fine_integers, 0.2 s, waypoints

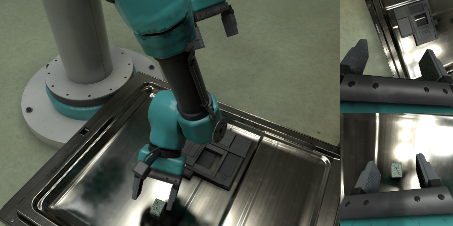R 433 -432 72, -2 -61 -79, -100 -6 7, 66. L 454 -60 244, 50 -38 -78, -61 -80 0, 94. Camera 578 -712 681, -24 63 -74, 94 34 -1
43311,-43155,7230,19067,-17531,5774,6602,45428,-6036,24393,26300,-8876,9320,9400

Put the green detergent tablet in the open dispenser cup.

43540,-43172,6523,18034,-18692,6238,6602,45428,-6034,24390,26300,-8875,9319,9400
